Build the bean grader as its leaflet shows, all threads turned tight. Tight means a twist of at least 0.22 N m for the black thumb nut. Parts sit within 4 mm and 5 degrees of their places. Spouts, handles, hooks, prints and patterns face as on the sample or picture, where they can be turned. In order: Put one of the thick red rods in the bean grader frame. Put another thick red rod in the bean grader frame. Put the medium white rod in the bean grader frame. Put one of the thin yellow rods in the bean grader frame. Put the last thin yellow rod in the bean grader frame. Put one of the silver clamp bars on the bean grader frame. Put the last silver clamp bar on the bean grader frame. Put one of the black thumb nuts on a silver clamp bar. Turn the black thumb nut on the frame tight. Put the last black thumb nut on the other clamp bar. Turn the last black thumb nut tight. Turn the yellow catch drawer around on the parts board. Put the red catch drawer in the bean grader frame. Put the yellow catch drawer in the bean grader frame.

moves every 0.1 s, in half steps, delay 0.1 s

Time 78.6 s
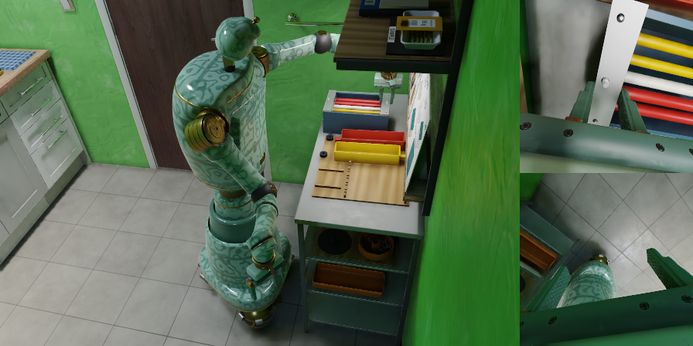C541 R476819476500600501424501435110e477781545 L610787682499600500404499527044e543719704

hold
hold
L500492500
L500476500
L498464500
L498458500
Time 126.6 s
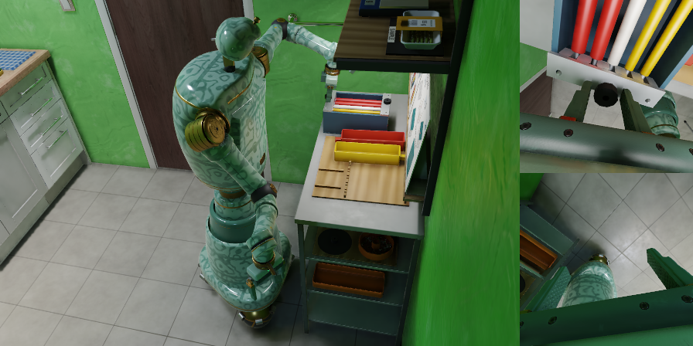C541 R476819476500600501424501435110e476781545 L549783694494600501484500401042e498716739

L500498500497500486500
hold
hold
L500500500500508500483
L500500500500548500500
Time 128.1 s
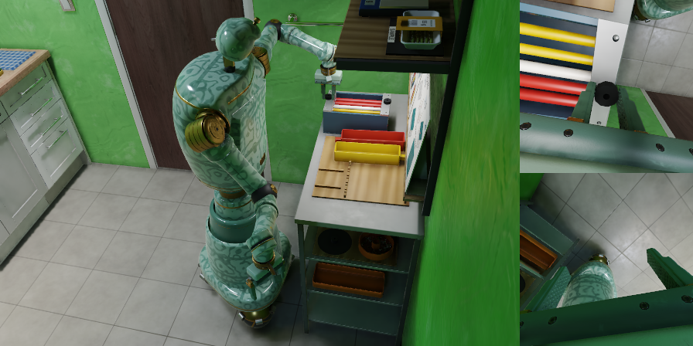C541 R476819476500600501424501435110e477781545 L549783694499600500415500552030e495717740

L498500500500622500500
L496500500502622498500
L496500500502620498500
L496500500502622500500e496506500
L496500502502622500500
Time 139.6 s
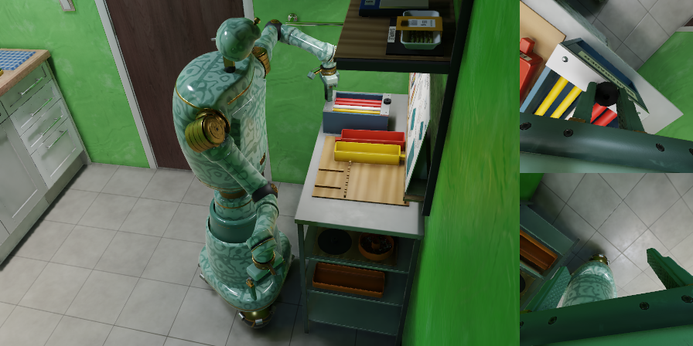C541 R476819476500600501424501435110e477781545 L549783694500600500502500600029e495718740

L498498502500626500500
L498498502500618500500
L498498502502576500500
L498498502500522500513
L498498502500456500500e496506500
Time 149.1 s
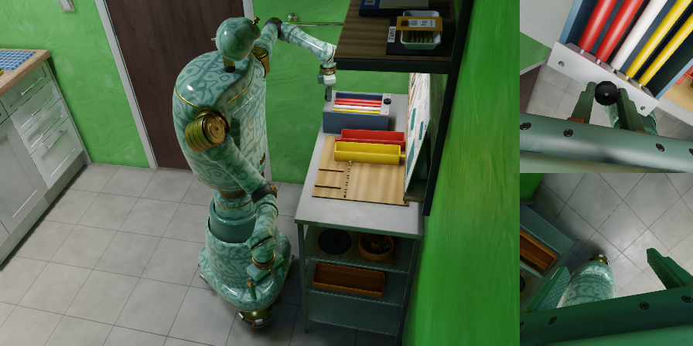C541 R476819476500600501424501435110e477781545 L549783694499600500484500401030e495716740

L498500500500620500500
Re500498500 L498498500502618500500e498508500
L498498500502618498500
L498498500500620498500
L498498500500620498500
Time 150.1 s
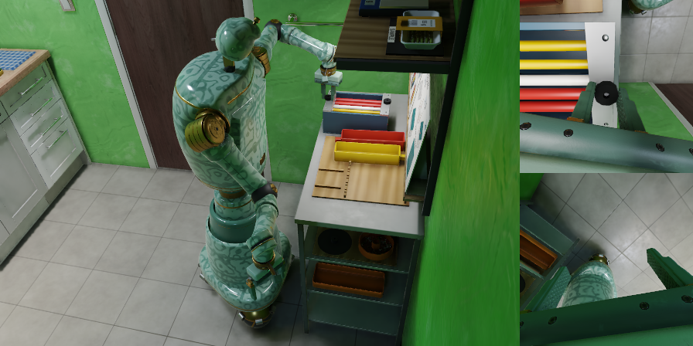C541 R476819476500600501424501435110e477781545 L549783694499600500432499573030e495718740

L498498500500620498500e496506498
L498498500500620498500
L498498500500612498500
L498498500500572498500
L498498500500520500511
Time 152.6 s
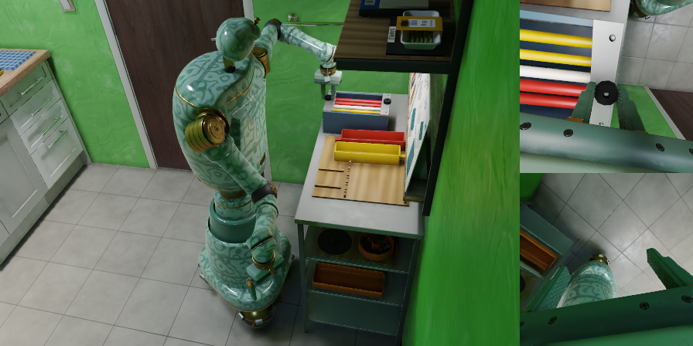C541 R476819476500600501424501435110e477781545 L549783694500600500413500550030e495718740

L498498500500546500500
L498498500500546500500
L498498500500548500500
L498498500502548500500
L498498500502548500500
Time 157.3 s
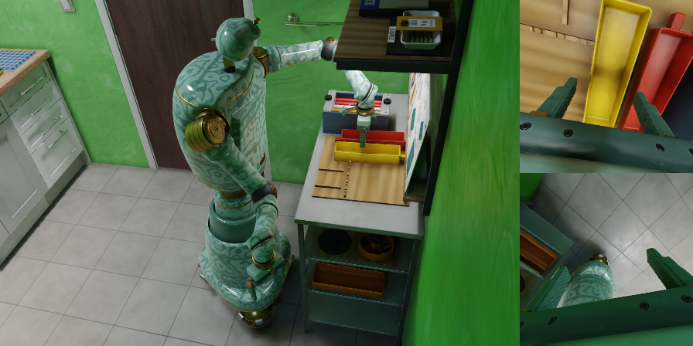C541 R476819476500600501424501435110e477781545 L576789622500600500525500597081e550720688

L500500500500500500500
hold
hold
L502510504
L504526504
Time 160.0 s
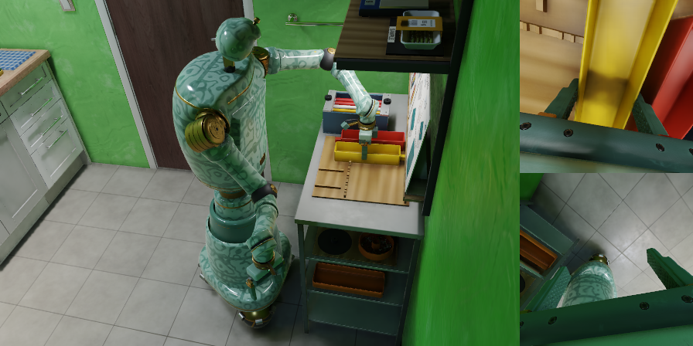C541 R476819476500600501424501435110e477781545 L578807623500600500524500597070e550729686

L498432498500496500500
L496420496500486500500
L495438488500464500500
L493468480500442500500
L491490474500430500500
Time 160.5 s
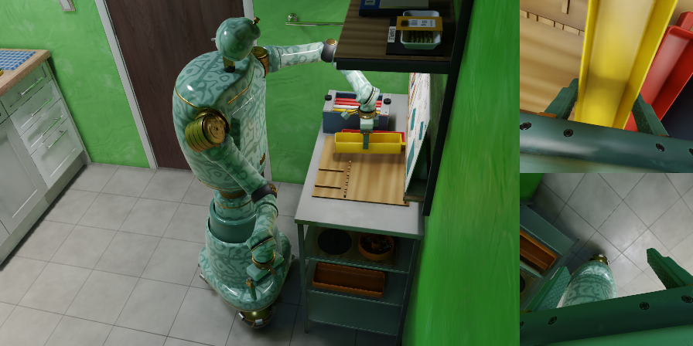C541 R476819476500600501424501435110e477781545 L578792622500600500506500600070e551720686

L491496476500428500500
L493498480500436500500
L495498484498444500500
L495498488498456500500
L496498492500466500500
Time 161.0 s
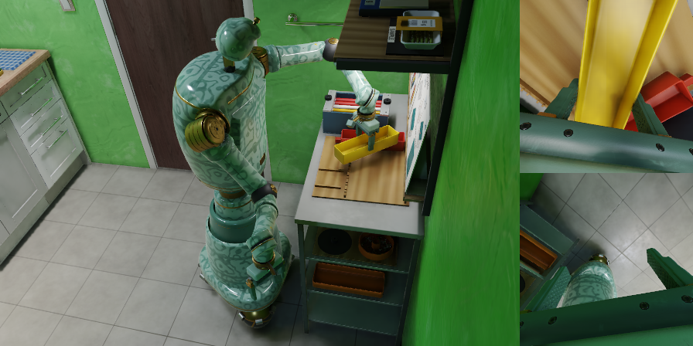C541 R476819476500600501424501435110e477781545 L576791616500600500448500585070e552717682

L496498490500458500500
L495498488500444500500e503484486
L495498488500440500500e503482486
L496498492500446500500e503484488
L496500496500458500500
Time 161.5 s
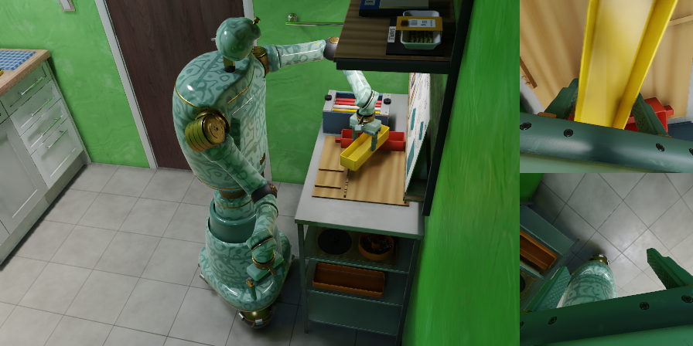C541 R476819476500600501424501435110e477781545 L575791613500600500418500558070e553714678

L498498498500466500500
L498498498498456500500
L498498498498442500500
L498498500500440500500
L498498502500448500500
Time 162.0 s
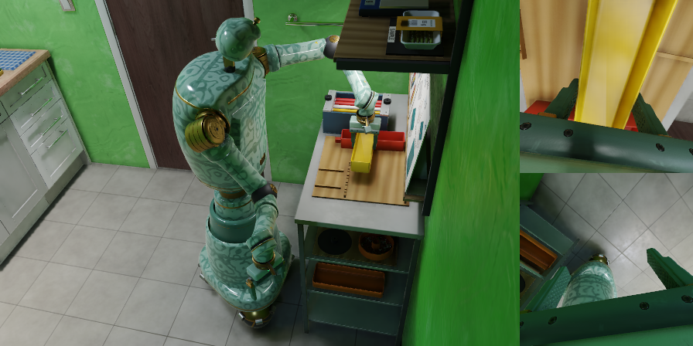C541 R476819476500600501424501435110e477781545 L575791613500600500402500518070e553712677

L500498504500460500500
L500498504500466500500
L500498506500454500500
L500498510500442500500
L501498512500442500500
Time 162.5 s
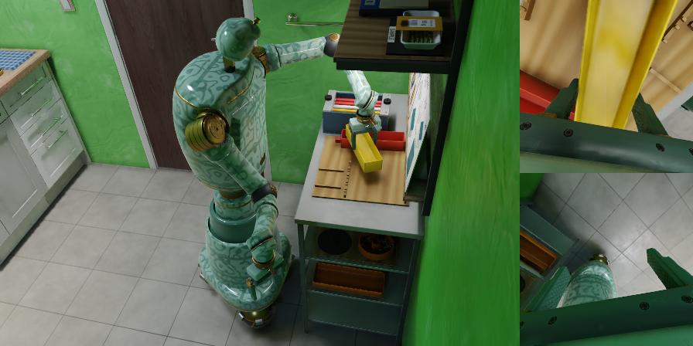C541 R476819476500600501424501435110e477781545 L575791614500600500403500476070e553710678

L501498512500450500500
L502500510500460500500
L502498510500464500500
L501498514500454500500e498482502
L503498518500438500500
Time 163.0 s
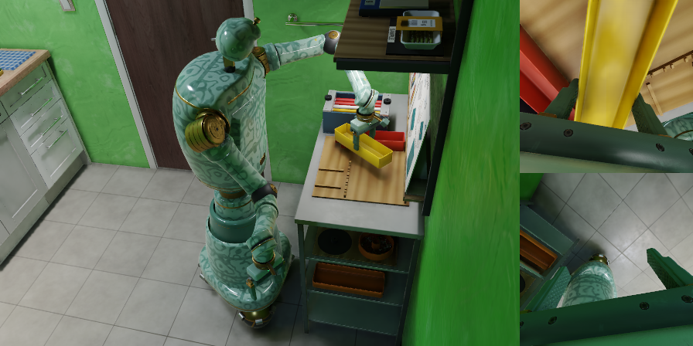C541 R476819476500600501424501435110e477781545 L576791617500600500424500434070e552707679

L505498522500430500500
L505502524500430500500
L503522522500440500500
L503544518500452500500
L502558510500474500500
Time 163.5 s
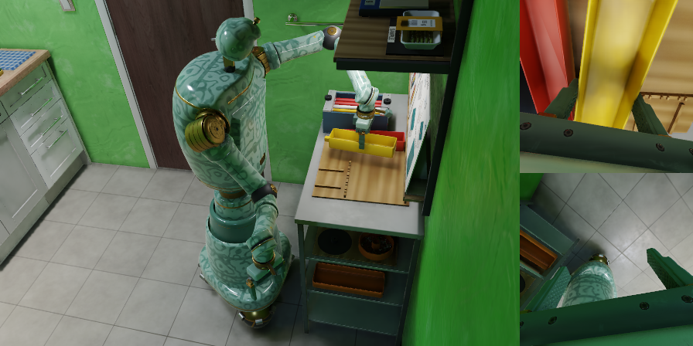C541 R476819476500600501424501435110e477781545 L577795622500600500467500405070e552706681

L500558504
L500546500500500498500
L500534500
L500516500
hold
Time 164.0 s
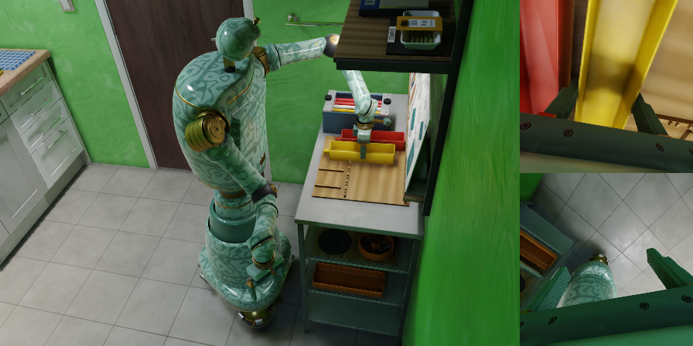C541 R476819476500600501424501435110e477781545 L577807623499600500475500403070e553713679

L498500500
hold
L498502500500498498514
hold
L500500500
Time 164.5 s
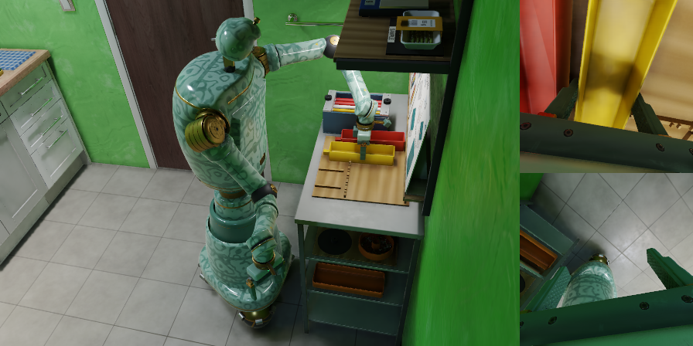C541 R476819476500600501424501435110e477781545 L577807623500600500475500403084e553713679

hold
L500494500
L500478500
L500460500
L498450500
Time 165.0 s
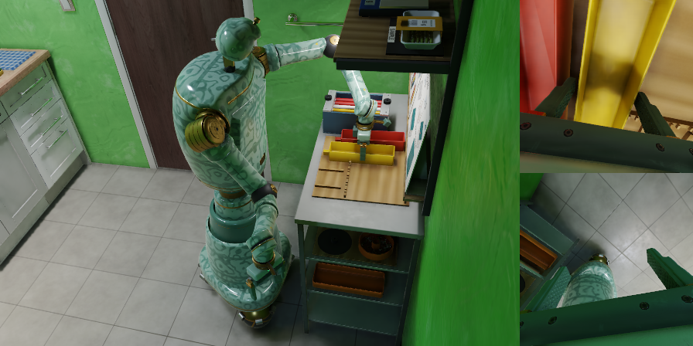C541 R476819476500600501424501435110e477781545 L577804623500600501475501403084e552710680

L498452502
L500468502
hold
hold
hold
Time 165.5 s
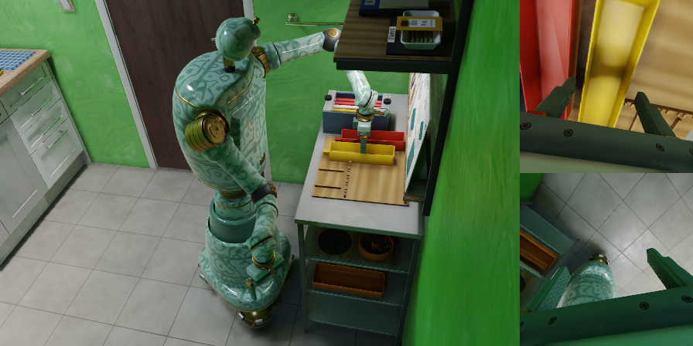C541 R476819476500600501424501435110e477781545 L577797623500600500476501403084e552707681

B497499501
B488498504
B476495509
B463492514
B452489518
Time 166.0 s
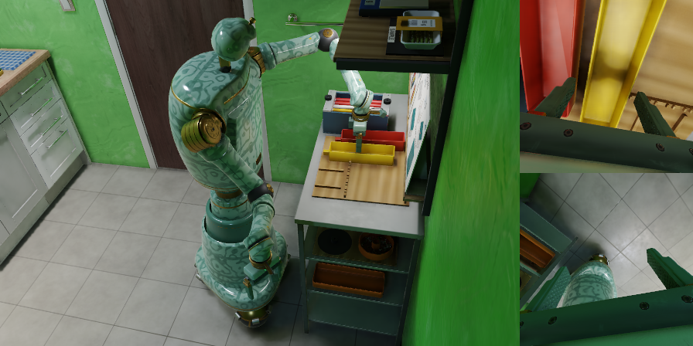C541 R469819478500600501426500433110e469781547 L565797628500600501478501402084e541707685

B444487520
B438486523
B435485524
B435485524
B438486523
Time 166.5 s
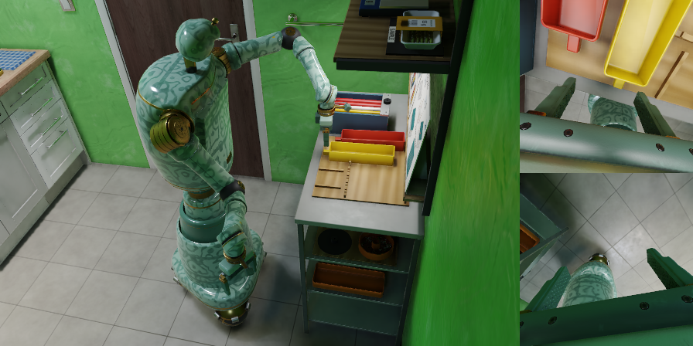C541 R449819484500600501431500428110e442781553 L534797641500600500486501401084e503707696

B445488520
B454490517
B463492514
B476494509
B488497504
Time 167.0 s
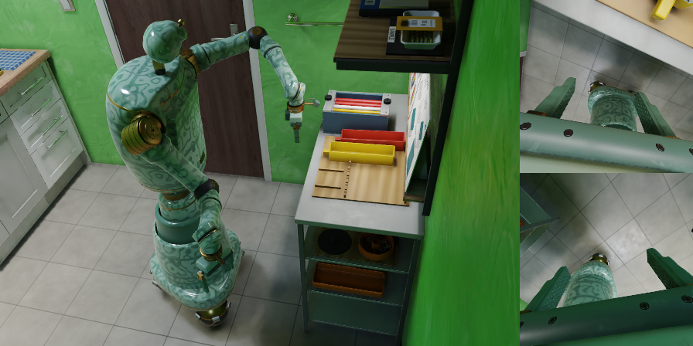C541 R433819487500600501435501424110e423781556 L509796649501600500491501400084e475707702

hold
hold
hold
hold
hold
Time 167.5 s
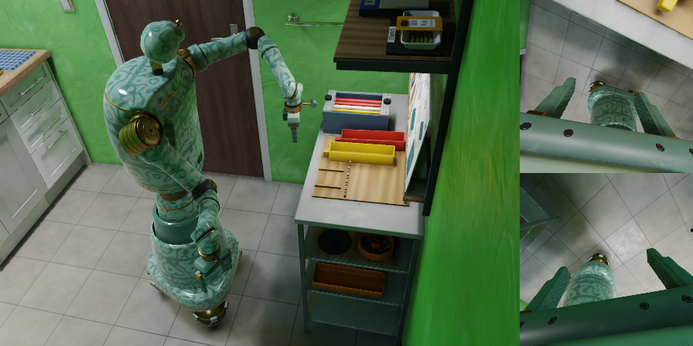C541 R433819487500600501435501424110e422781556 L509797649500600501492501400084e474707702

hold
hold
hold
L518502502498502491500
L542504505495504483500
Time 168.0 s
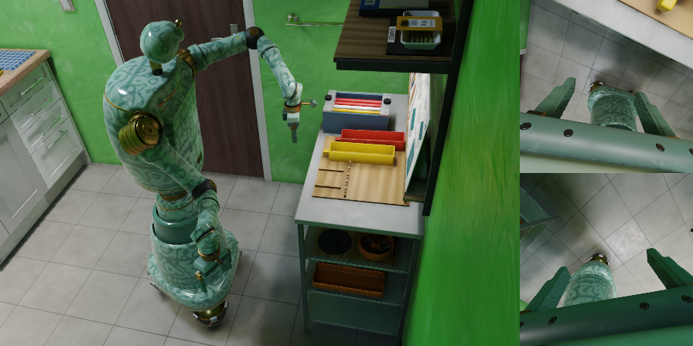C541 R433819487500600501435501424110e422781556 L511797649504600500491500400084e474707702

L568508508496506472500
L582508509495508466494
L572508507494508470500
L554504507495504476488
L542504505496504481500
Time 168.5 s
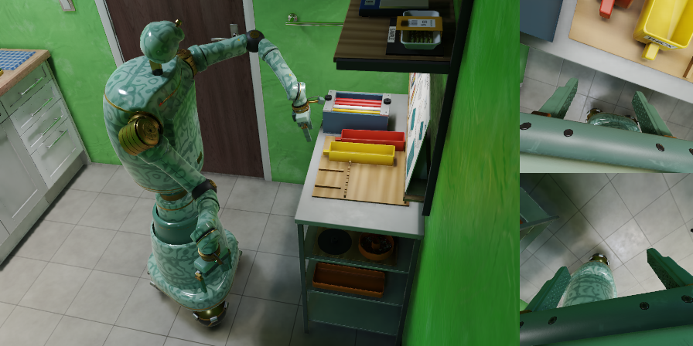C541 R433819487500600501435501424110e422781556 L528799651527596495485499401067e474712704

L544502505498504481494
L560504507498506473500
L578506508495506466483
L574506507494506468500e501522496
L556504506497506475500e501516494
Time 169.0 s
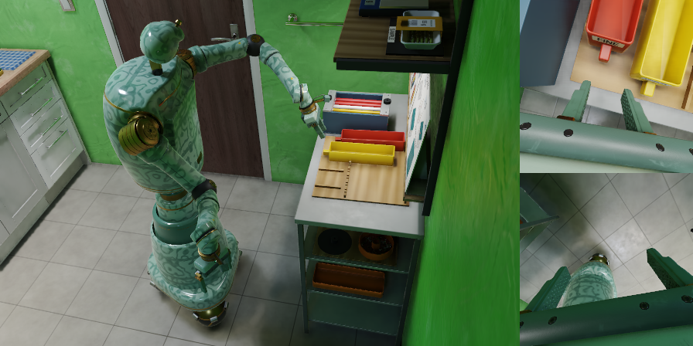C541 R433819487500600501435501424110e422781556 L543801652546588490480499402045e474717703

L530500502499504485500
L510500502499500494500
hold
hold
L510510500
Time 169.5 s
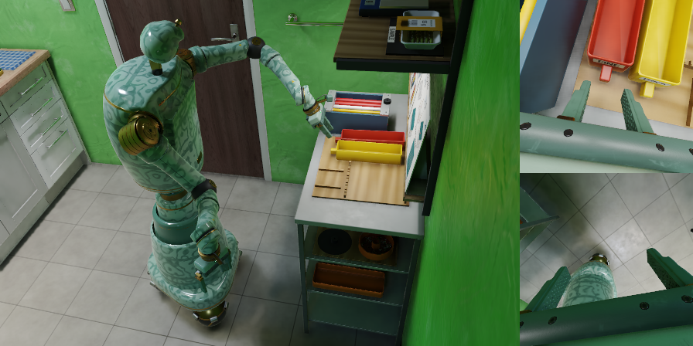C541 R433819487500600501435501424110e422781556 L547801653552585489479500402045e474718703

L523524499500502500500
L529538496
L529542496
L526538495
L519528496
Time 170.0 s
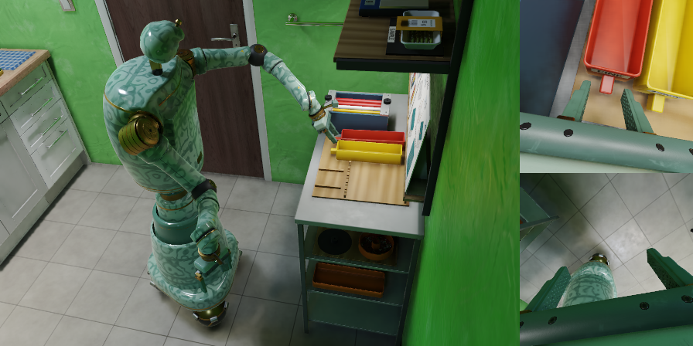C541 R433819487500600501435501424110e422781556 L554810652551585489478500402045e476725695

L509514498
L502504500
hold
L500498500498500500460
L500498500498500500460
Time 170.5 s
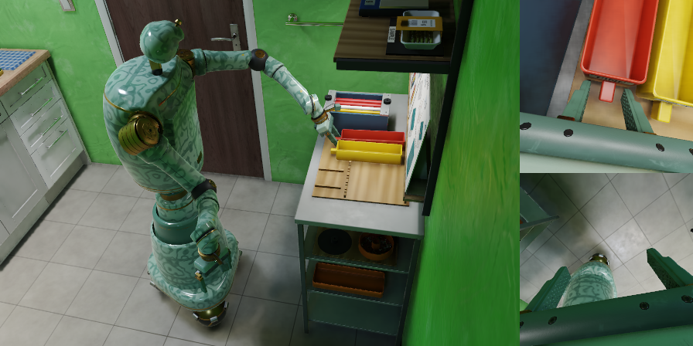C541 R433819487500600501435501424110e422781556 L555812652552585488478500402020e476727694

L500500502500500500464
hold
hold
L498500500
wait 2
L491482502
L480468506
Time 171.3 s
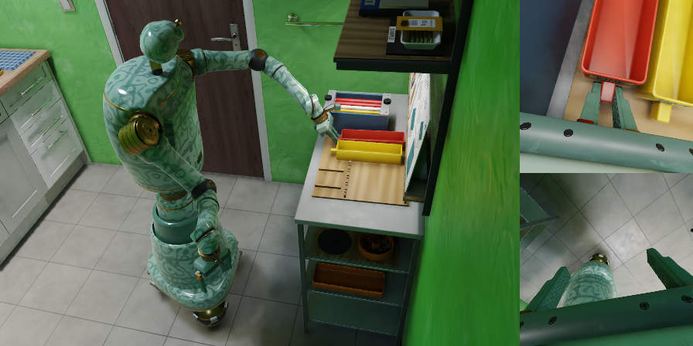C541 R433820487500600501435501424110e422781556 L555812652551585488478500402017e476727695

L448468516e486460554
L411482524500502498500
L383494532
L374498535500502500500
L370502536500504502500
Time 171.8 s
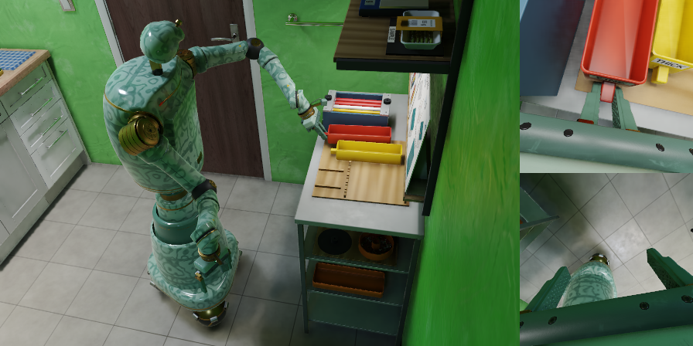C541 R433819487500600501435501424110e422781556 L535807657552585488477500403017e469721714

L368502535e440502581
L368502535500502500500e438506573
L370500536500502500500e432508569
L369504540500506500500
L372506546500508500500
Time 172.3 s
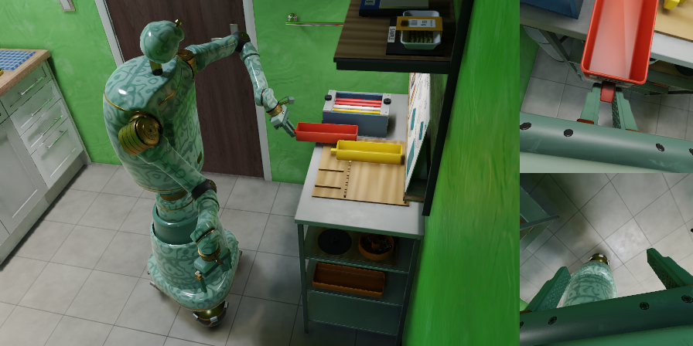C541 R433819487500600501435501424110e422781555 L502807666551585487475500403017e451722734

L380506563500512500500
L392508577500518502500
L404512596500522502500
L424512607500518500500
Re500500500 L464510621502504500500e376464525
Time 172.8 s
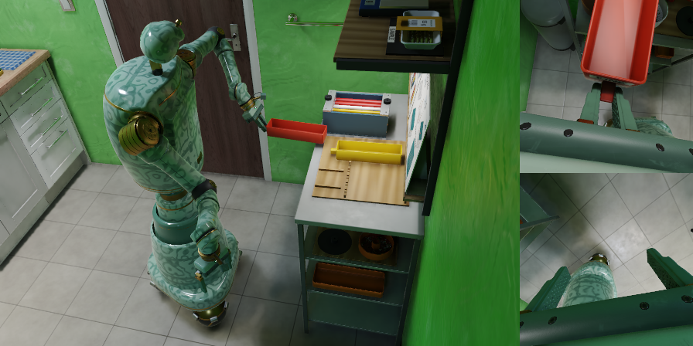C541 R433819487500600501435501424110e422781555 L472809688548585477459499409017e416719750

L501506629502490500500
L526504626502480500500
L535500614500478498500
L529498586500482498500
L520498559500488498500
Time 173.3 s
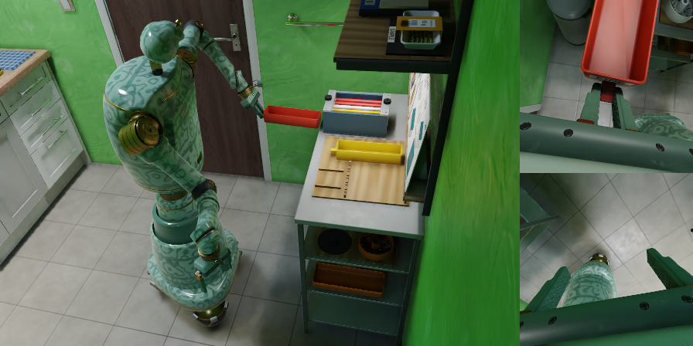C541 R433819487500600501435501424110e422781555 L476810717550585485471499404017e404713751

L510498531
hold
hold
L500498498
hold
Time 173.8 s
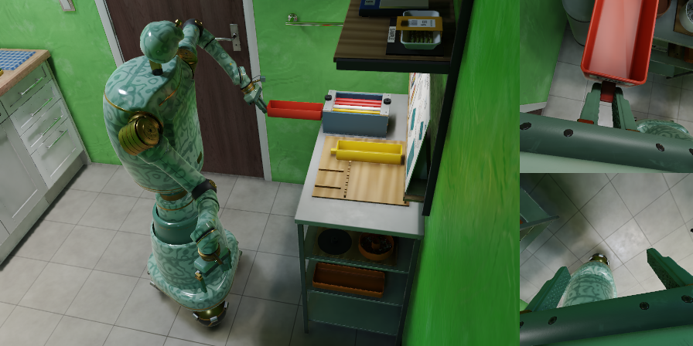C541 R433819487500600501435501424110e422781556 L478810721551585486474500403017e404712751

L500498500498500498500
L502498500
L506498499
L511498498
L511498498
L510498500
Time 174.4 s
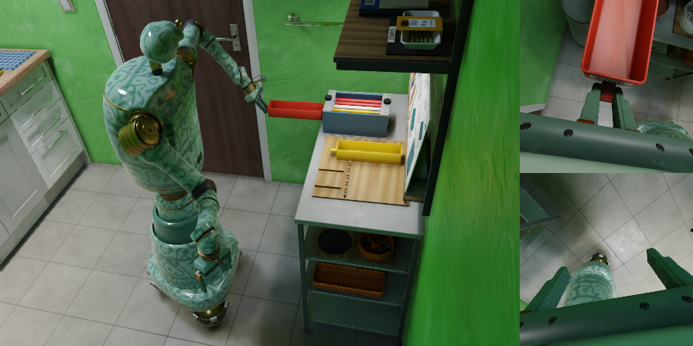C541 R433819487500600501435501424110e422781556 L479810721551585486474499403017e405713751

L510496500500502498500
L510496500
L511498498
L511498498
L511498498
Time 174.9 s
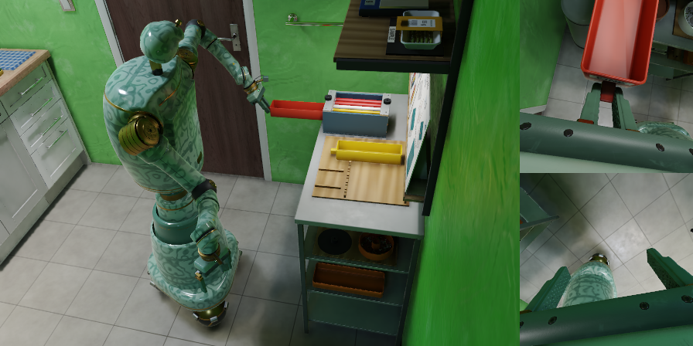C541 R433819487500600501435501424110e422781556 L482810721551585486473500404017e407713751

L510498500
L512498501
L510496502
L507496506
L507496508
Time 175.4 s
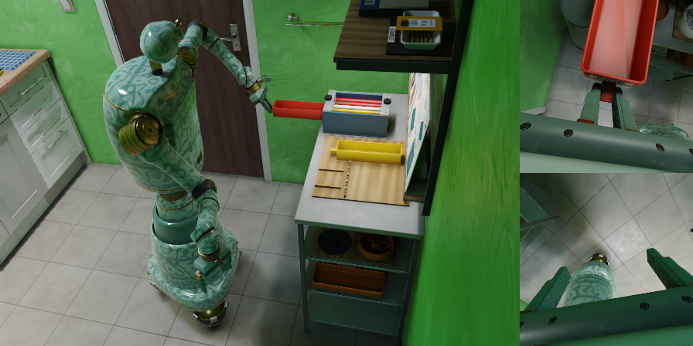C541 R433819487500600501435501424110e422781556 L485810721551585485473500404017e409714751

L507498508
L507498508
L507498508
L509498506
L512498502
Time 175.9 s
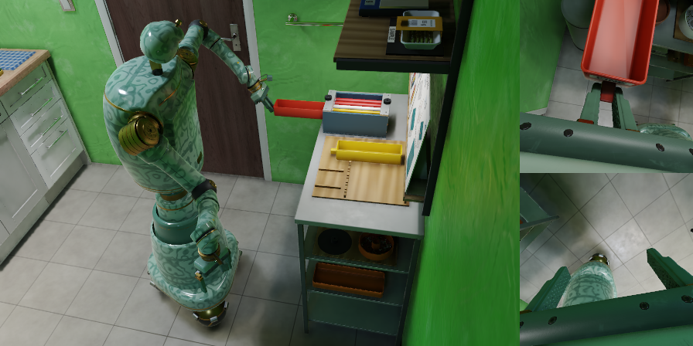C541 R433819487500600501435501424110e422781556 L486810722551585485472500404017e410714751

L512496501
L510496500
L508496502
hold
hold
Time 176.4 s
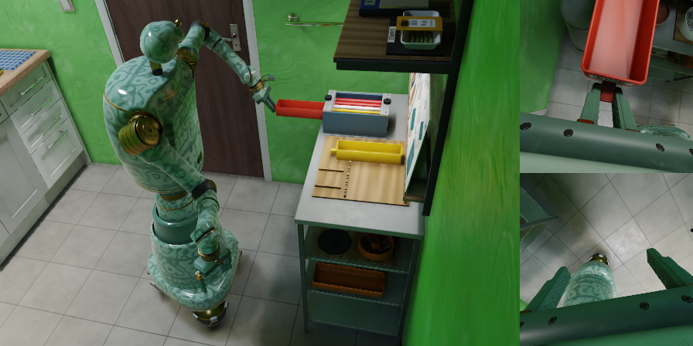C541 R433819487500600501435501424110e422781556 L488810722551585485472500404017e412714751

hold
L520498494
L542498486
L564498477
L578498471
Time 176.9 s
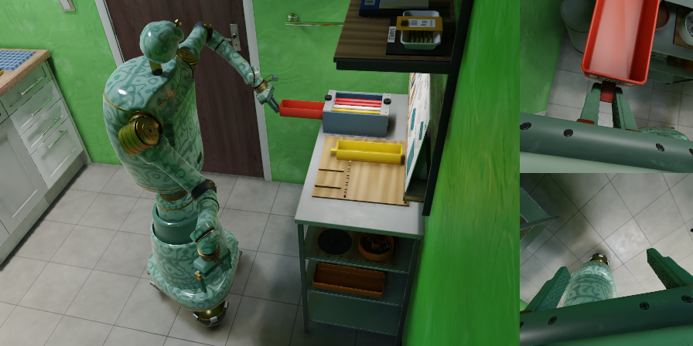C541 R433819487500600501435501424110e422781556 L496811719551585486473500404017e417717750

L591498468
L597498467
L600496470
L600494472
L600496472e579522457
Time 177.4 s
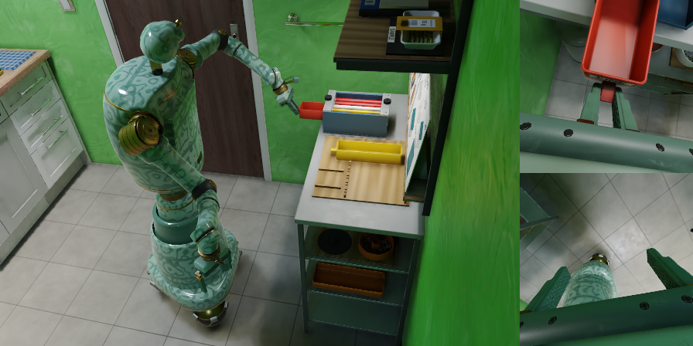C541 R433819487500600501435500424110e422781556 L523811711551585485473500404017e436726743

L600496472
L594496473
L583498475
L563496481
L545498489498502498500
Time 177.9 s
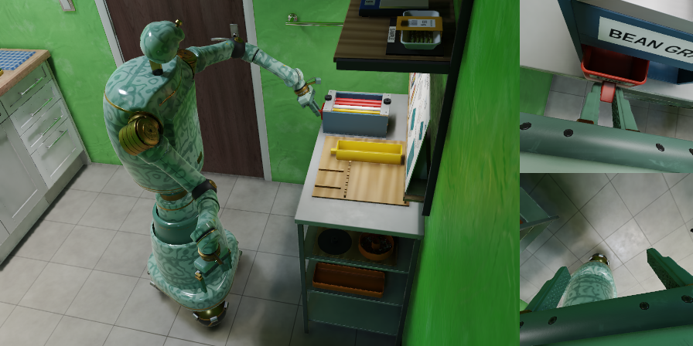C541 R433819487500600501435500424110e422781556 L543811705551585486473500404017e453731730

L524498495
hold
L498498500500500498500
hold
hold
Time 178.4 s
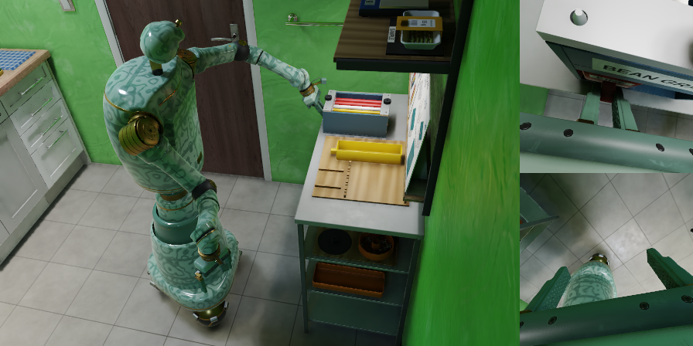C541 R433819487500600501435501424110e422781556 L546811705551584485473500404017e455732728

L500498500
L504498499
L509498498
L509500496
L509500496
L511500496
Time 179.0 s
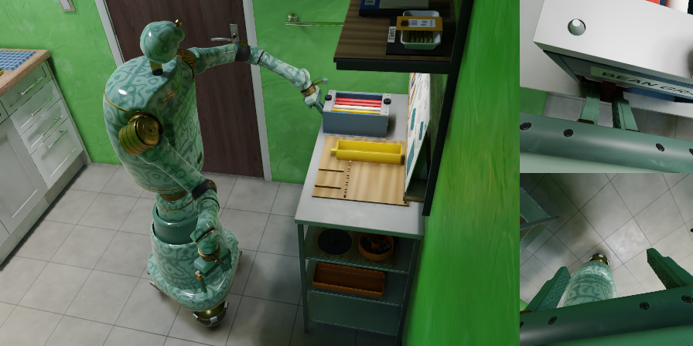C541 R433819487500600501435501424110e422781556 L548811704551585485473499404017e457733726

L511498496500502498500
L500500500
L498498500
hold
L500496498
